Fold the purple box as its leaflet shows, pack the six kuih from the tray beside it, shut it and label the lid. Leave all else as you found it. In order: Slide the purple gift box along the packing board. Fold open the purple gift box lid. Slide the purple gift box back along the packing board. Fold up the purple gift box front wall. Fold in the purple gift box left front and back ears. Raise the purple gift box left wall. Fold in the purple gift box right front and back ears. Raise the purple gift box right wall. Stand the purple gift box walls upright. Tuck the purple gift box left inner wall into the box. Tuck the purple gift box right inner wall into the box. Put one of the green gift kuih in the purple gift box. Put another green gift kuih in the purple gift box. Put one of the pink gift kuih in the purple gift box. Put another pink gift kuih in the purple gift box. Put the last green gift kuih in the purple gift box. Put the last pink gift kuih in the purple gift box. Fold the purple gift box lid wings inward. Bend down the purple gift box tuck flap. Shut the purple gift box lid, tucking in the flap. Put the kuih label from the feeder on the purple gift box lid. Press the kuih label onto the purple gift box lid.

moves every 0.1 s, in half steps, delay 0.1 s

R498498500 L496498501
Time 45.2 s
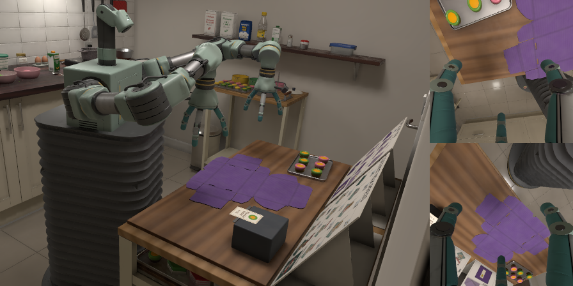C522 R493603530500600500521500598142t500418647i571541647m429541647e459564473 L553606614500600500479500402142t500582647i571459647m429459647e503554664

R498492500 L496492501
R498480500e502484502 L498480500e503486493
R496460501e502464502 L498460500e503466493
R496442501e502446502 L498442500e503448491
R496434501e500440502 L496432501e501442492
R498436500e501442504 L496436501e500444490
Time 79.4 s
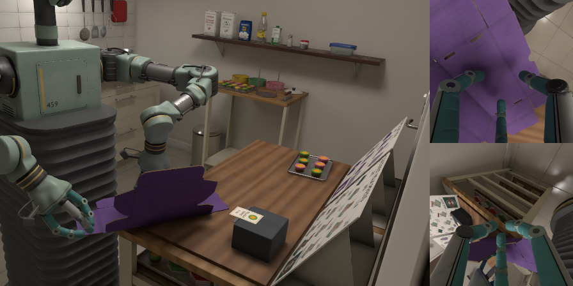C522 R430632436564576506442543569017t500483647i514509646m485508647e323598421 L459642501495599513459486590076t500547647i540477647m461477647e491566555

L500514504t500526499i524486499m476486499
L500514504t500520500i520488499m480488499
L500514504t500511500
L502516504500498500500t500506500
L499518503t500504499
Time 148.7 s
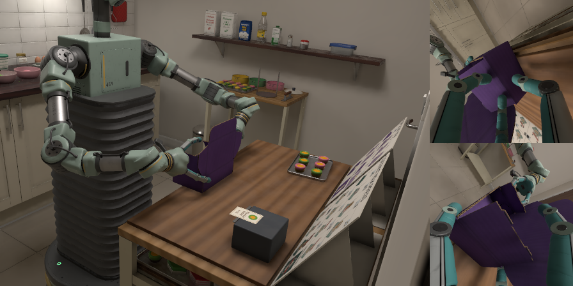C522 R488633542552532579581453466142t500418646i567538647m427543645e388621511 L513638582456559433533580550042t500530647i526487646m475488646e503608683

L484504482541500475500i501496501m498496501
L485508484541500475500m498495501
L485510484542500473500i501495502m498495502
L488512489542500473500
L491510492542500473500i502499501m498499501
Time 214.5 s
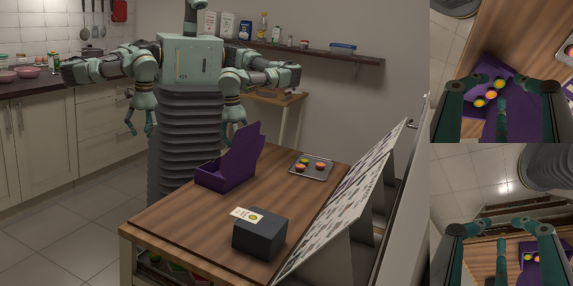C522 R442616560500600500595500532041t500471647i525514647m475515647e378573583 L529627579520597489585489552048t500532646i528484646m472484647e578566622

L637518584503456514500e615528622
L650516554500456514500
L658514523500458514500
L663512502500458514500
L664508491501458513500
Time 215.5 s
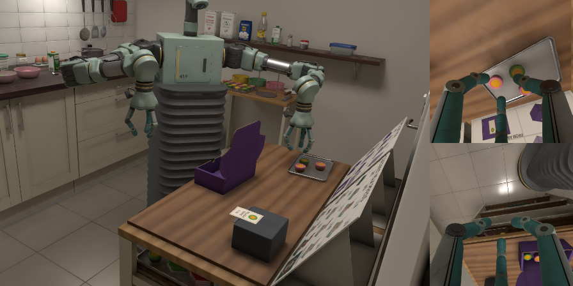C522 R443616560500600500595500532041t500471647i525514647m475515647e378573584 L594633593504600497543501590048t500532646i528484646m472484647e610572663

L603510495
L550504498
hold
hold
L496496502500500500500
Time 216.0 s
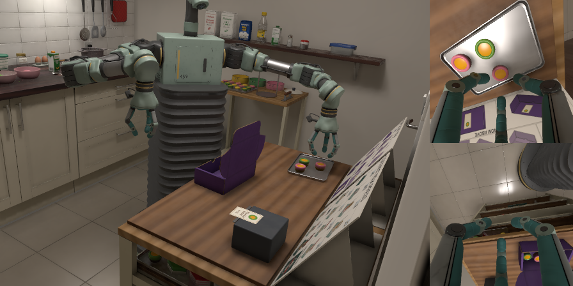C522 R443616560500600500595500532041t500471647i525514647m475515647e378573584 L615636591504600497542501591048t500532646i528484646m472484647e610574664

hold
hold
L497514501t500505500i504497500m496498500e496518488
L496534499
L494554501i503498500
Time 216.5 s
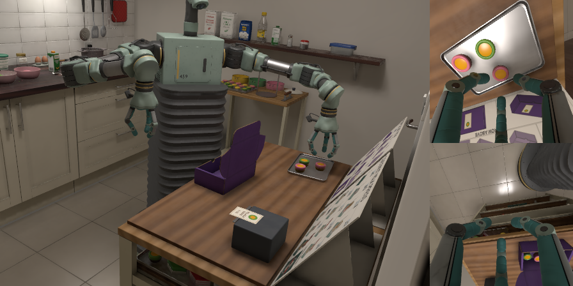C522 R443616560500600500595500532041t500471647i525514647m475515647e378573584 L615636591504600497542501591050t500533646i529484647m471483647e610575664

L497558501
L497552501
L498542503
L499522502
hold
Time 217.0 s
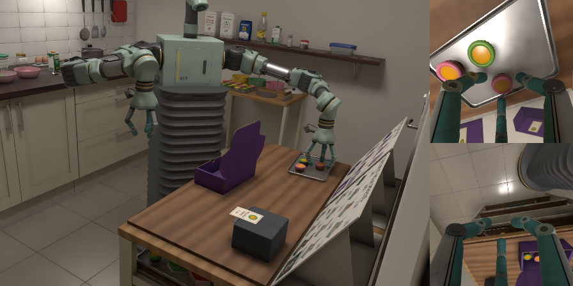C522 R443616560500600500595500532041t500471647i525514647m475515647e378574583 L614648591504600497542501591058t500537646i532482647m468482647e609582664

L499500502
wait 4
L497496501
hold
hold
Lt500492500i493504500m508504500
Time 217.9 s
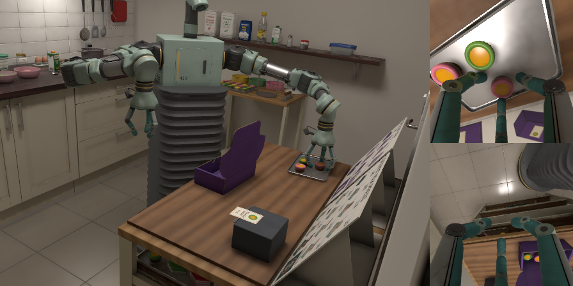C522 R443616560500600500595500532041t500471647i525514647m475515647e378574583 L614649591504600497542501591058t500537646i532482647m468482647e609582663

Lt500489500i490506500m511506500
Lt500489500i490506500m511506500
Lt500489500i490506500m510506500
Lt500500499i498501498m503502498
Lt500497498i494503497m506504496
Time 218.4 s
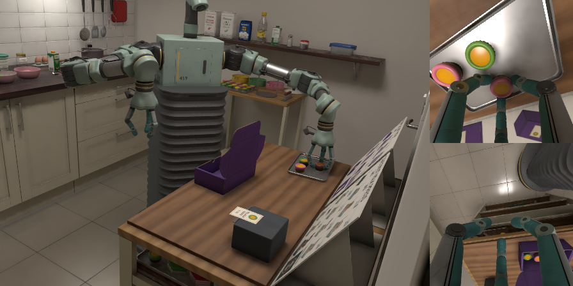C522 R443616560500600500595500532041t500471647i525514647m475515647e378574583 L614649591504600497542501591037t500527647i523487647m477486648e609582663

Lt500496497i493504496m507505495
Li494503497m506504497
hold
Lm506503498
hold
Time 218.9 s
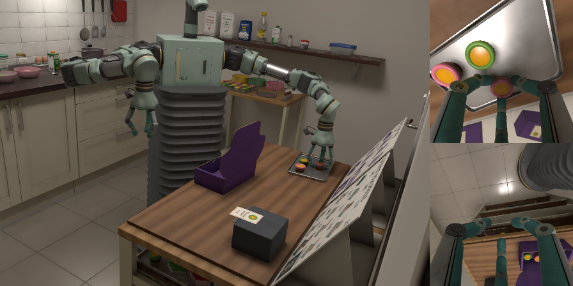C522 R443616560500600500595500532041t500471647i525514647m475515647e378574583 L614649591504600497542501591036t500527646i522488646m478488646e609582663

hold
L498494503
L498488503
L499472502
L499450502
L479434503
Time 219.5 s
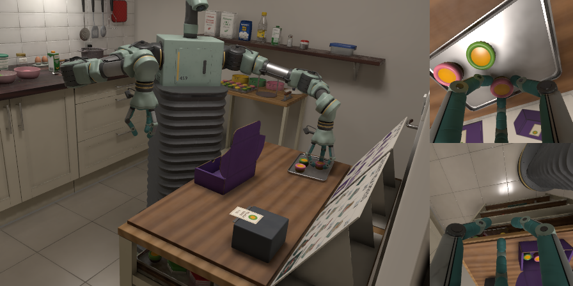C522 R443616560500600500595500532041t500471647i525514647m475515647e378574583 L614647591504600497542501591035t500527646i522488645m478488646e609580664

L445432506
L407444509
L383462512
L370476513500498500500
L366482512500492500500i496503499m505503498
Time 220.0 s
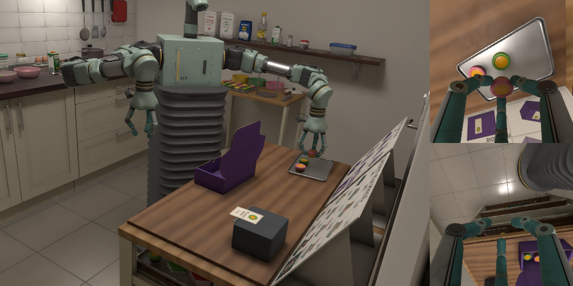C522 R443616560500600500595500532041t500471647i525514647m475515647e378574583 L599635592505600496542501591035t500527646i522488645m478488646e610575664

L364484511500488500500
L364484511502484501500
L366486512502484501500
L366484512501484503500
L365484510499486502500
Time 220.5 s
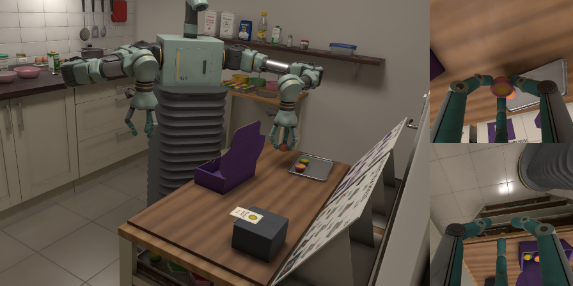C522 R443616560500600500595500532041t500471647i525514647m475515647e378574583 L570633595505600497533501594035t500527646i522488646m478488646e606571653

L366482501499484502500
L371482483500484500500
L378478458502484501500
L387480435502486501500
L399484417500484500500e404494403
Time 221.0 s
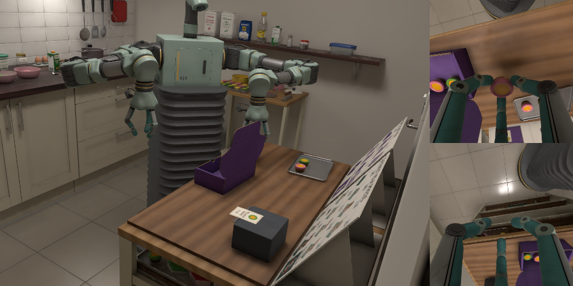C522 R443616560500600500595500532041t500471647i525514647m475515647e378574583 L544630593506600497523501597035t500527646i522488646m478488646e596566638

L410488405499486502500e402502414
L417492398499486502500e399506421
L422496394499490502500e391508426
L425496393e385512431
L424502395
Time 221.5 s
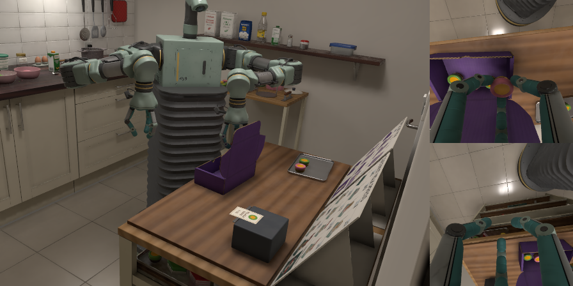C522 R442616559500600500595500532041t500471647i525514647m475515647e378574583 L522627570505600499513500599035t500527646i522488646m478488646e569564616

L422508401
L434510423
L462506457m504503498
hold
hold
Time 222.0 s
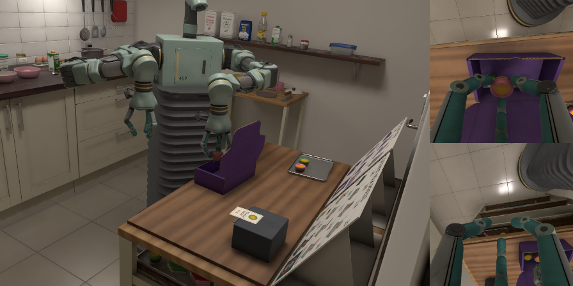C522 R442616559500600500595500532041t500471647i525514647m475515647e378574583 L508629552505600499512500599035t500527646i522488646m478488646e549567609

L504498505497500501500
hold
hold
hold
L501530503
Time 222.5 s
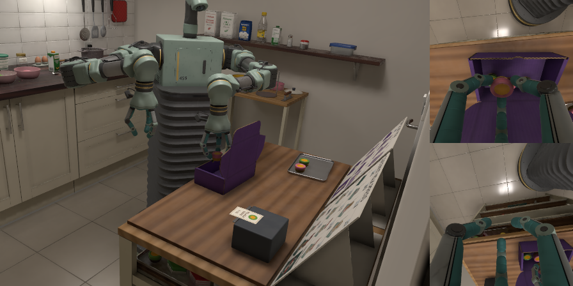C522 R443616560500600500595500532041t500471647i525514647m475515647e378574583 L508629552505600498512501599035t500527646i522488646m478488645e549567609

L502564504
L502592504
L503592502
L501572503
L502548504
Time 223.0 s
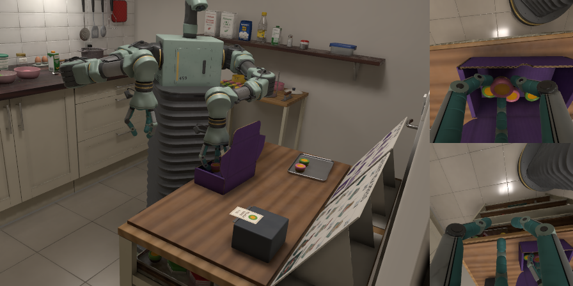C522 R442616559500600500595500532041t500471647i525514647m475515647e378574583 L508645552505600498512501599035t500527646i522488646m478488645e548579609

L499522504
hold
Lt500495498m503503499
hold
hold
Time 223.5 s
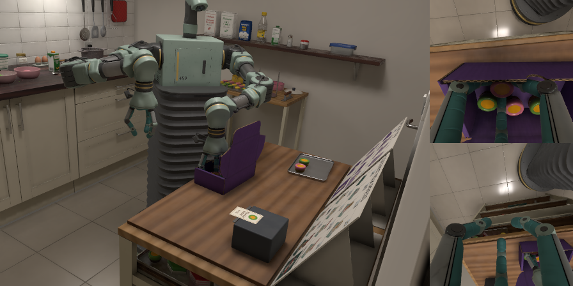C522 R442616560500600500595500532041t500471647i525514647m475515647e378574583 L508649552505600498512501599035t500526645i522488646m478488645e548581610

hold
hold
L505494503
hold
hold
hold
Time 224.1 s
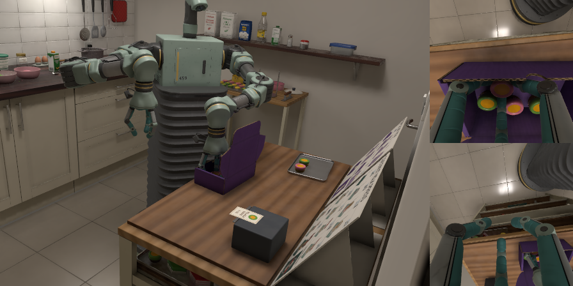C522 R442616560500600500595500532041t500471647i525514647m475515647e378574583 L508649552505600498512501599035t500526645i522488646m478488646e548581610

Lt500497499i497503498m503502499
Lt500499500i499501500m501501500
Lt500501500i501500500m499500500
Lt500502500i502499500m498499500
Lt500503500i503498500m497498500
hold
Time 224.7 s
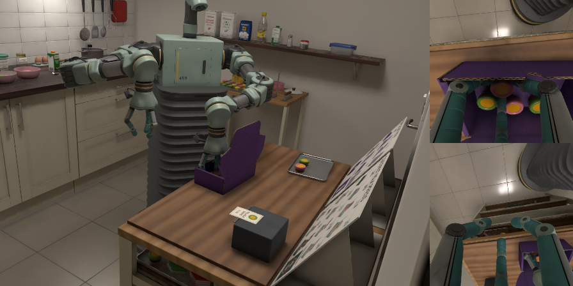C522 R442616560500600500595500532041t500471647i525514647m475515647e378574583 L508649552505600498512501599039t500528646i524487646m476487646e548581610

Li503498500m497498500
Lt500501500
Lt500502500m498498500
Lt500502501i501499501
L501496503
L501484503
L501468503
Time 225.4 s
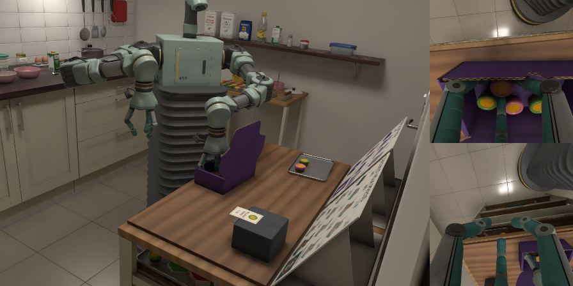C522 R442616560500600500595500532041t500471647i525514647m475515647e378574583 L508649552505600498512501599048t500532646i528484647m472484646e548581610

L501440503
L503420507
L515400517
L533398537
L558424568503496499500
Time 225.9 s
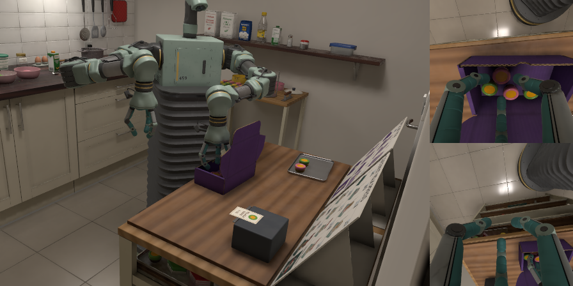C522 R442616559500600500595500532041t500471647i525514647m475515647e378574583 L509635553505600498512502599048t500532647i528484647m472484646e553569610

L578460599507494497500
L587490620509488497500
L589498626511484495500
L590500624513480495500
L592504621514480493500e589484565
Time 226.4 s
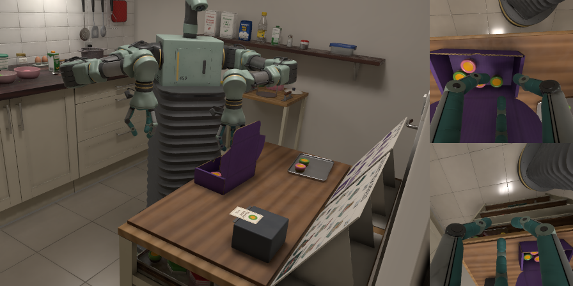C522 R443616560500600500595500532041t500471647i525514647m475515647e378574583 L526627575507600502505498600048t500532647i528484647m472484646e577561621

L603510609516480494500e587494571
L617516594516480494500e581508572
L632518569516478494500
L643516546514480493500
L648516524514480493500
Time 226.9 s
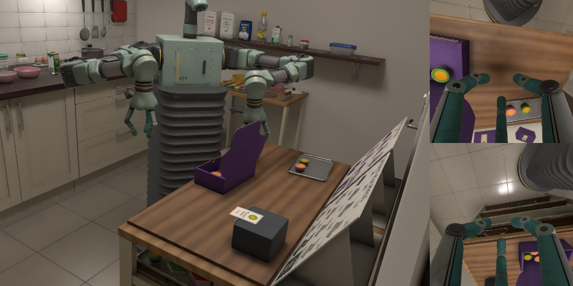C522 R442616559500600500595500531041t500471647i525514647m475515647e378573583 L551630595511598514489487599048t500532647i528484647m472484646e595561638

L651512513514482493500
L651508506509486494500
L651510506505492496500
L651512506e530532545
L641514506
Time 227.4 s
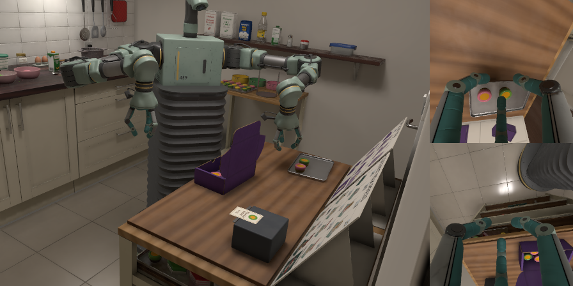C522 R443616559500600500595500532041t500471647i525514647m475515647e378574583 L584633598512597523478480595048t500532647i528484647m472484646e604563650

L599512504
L548504504
L509498501499500497500
hold
hold
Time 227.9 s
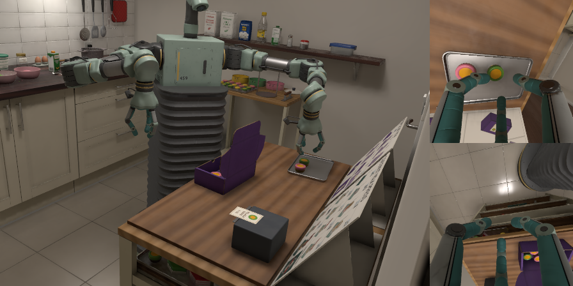C522 R443616560500600500595500532041t500471647i525514647m475515647e378574583 L600635598512596523478480595048t500532647i528484647m472484646e606566653

L500514500t500504500i504498500m496498501
L502534501t500505500i504497500
L503554502
L502560501m498499500
L499554502
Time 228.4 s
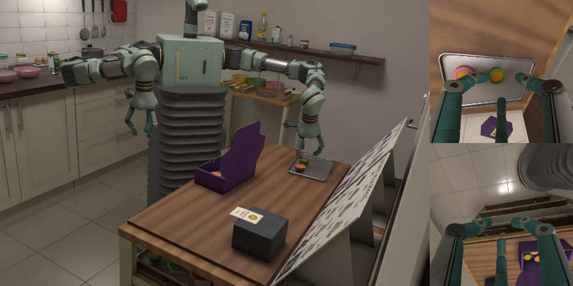C522 R443616560500600500595500532041t500471647i525514647m475515647e378574583 L600640598513596524478480595056t500536647i531482647m469482647e605569653

L499542502
L499522502
hold
L499500502
hold
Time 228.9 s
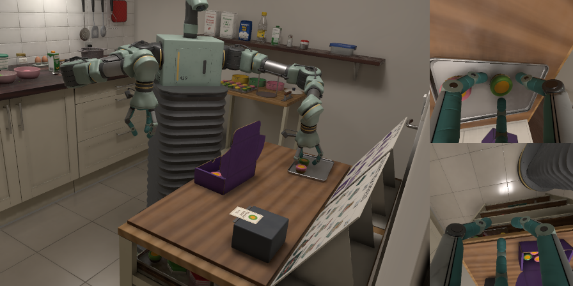C522 R443616560500600500595500532041t500471647i525514647m475515647e378574583 L600649598513596523478480595057t500537647i531482646m468482647e605575652

hold
Lt500492500i493504500m508504500
Lt500488500i490506500m511506500
Lt500488500i490506500m511506500
Lt500491500i493504500m508504500
Lt500498499i496502498m504502498
Lt500495497i492505496m508505496
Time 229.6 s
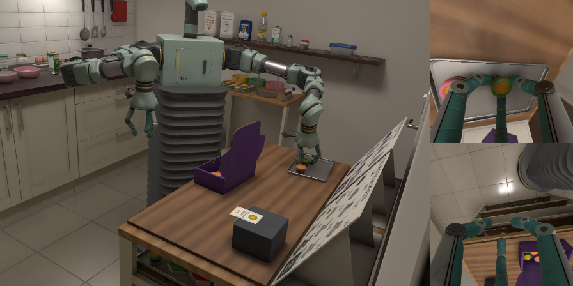C522 R443616560500600500595500532041t500471647i525514647m475515647e378574583 L600649598513596523478480595038t500527647i523486647m477486647e605575652

hold
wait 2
Li494504497m507503497
hold
hold
L499490502
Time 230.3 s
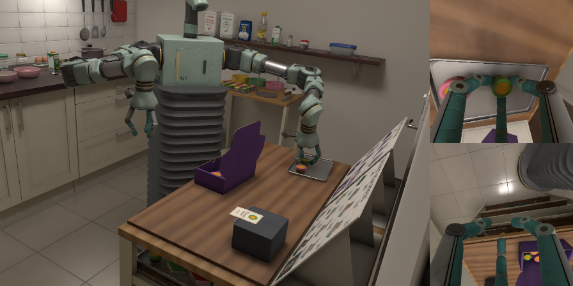C522 R443616560500600500595500532041t500471647i525514647m475515647e378574583 L600649598513596523478480595036t500526646i523487646m478487646e605575652

L499480502
L496456502
L489428502
L460420502
L418436500
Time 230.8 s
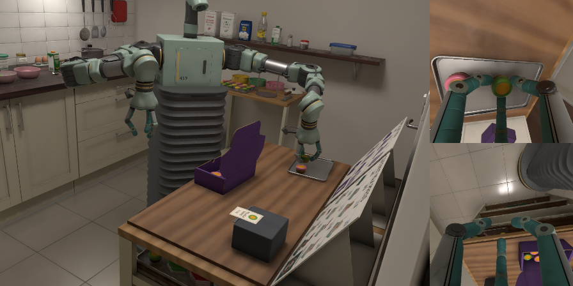C522 R443616560500600500595500532041t500471647i525514647m475515647e378574583 L599641598513596523478480595036t500526646i523488646m478487646e605569652

L379462500502498501500i494503498m505504498
L361474497502496501500
L356478498500494500500
L356480498500492500500
L357480497500492500500t500496498i495502498m504502498
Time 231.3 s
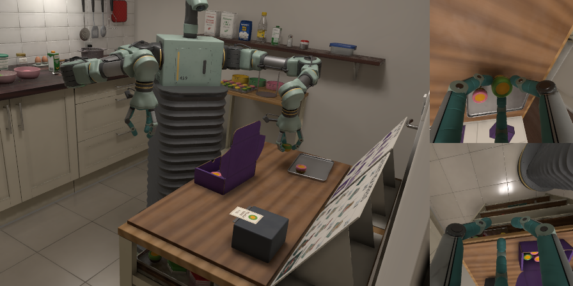C522 R443616560500600500595500532041t500471647i525514647m475515647e378574583 L577634597513596524476480595035t500526646i523487646m478488646e601563645

L360480492502492501500t500498499i497501499m503501499e439480429
L363478477501492503500e428484424
L368476459499492502500i497502499e414490417
L380476435499494502500
L393480415500494500500
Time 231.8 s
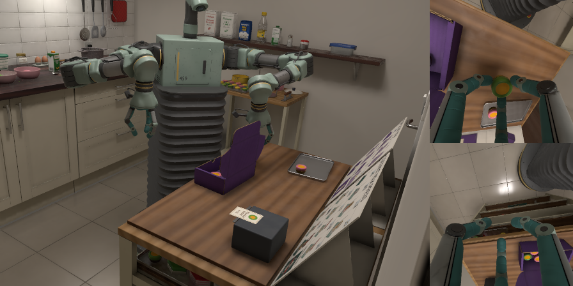C522 R443616560500600500595500532041t500471647i525514647m475515647e378574583 L546630594511596524470480593036t500526646i523487646m478487646e587558630

L411492400
L425504390
L445508410t500497499i496503499m504503498
L471506446t500496499i495503498m505503498
L492500483t500495499i494504498m506504498
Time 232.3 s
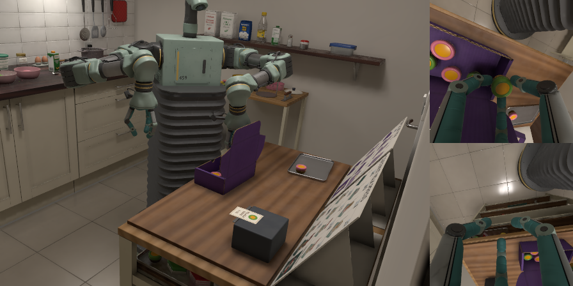C522 R442616559500600500595500532041t500471647i525514647m475515647e378574583 L525629571510596526468479592036t500526646i523487646m478488646e559559612

hold
hold
hold
L501498503
hold
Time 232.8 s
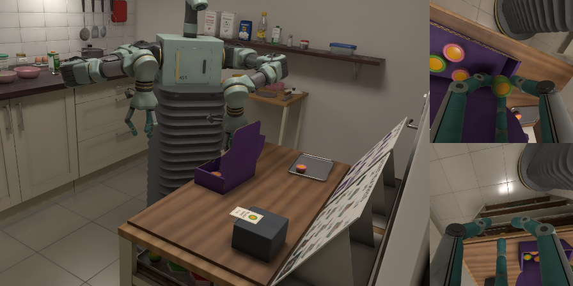C522 R443616560500600500595500532041t500471647i525514647m475515647e378574583 L525629570510596525468480592035t500526646i523487646m478488646e559559612

L499500502
hold
hold
hold
L501532503
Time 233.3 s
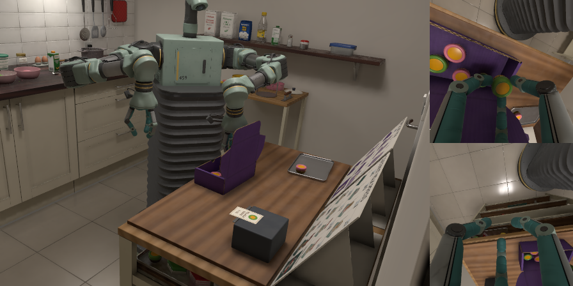C522 R442616560500600500595500532041t500471647i525514647m475515647e378574583 L525629570510596525468480592035t500526646i522487646m478488646e559559612

L501566503
L502594504
L503592502
L502572504
L501548503
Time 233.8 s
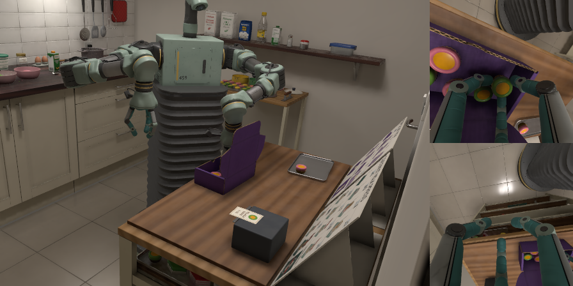C522 R442616559500600500595500532041t500471647i525514647m475515647e378574583 L525646570510596525468479592035t500526646i522488646m478488646e558571612

L501522503
hold
hold
hold
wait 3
L502494504
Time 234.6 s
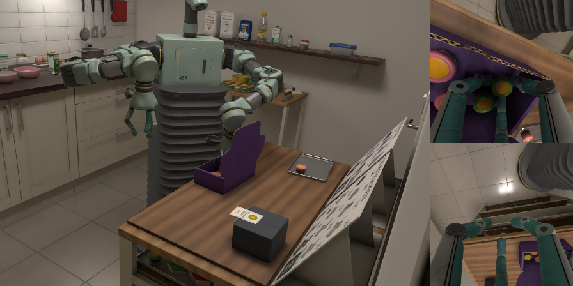C522 R442616559500600500595500532041t500471647i525514647m475515647e378574583 L525649570510596525468480592035t500526646i522488646m478488646e557574612

hold
hold
hold
Lt500497499i496502499m504502499
Lt500499500i499501500m501501500
Lt500501500i501500500m499500500
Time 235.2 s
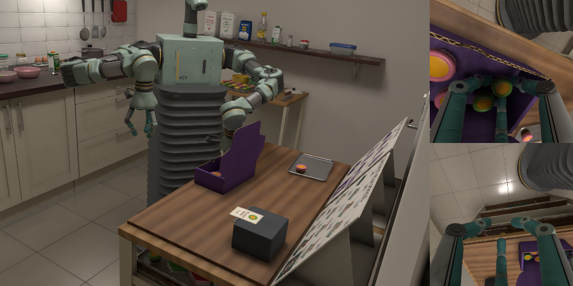C522 R442616560500600500595500532041t500471647i525514647m475515647e378574583 L525649570510596525468480592035t500526646i523487646m478488646e558573612

Lt500502500i502499500m498499500
Lt500503500i503498500m497498500
Lt500504500i503498500m497498500
Lt500503500
Lt500502500m498498500
Lt500501500i501499500m498499500
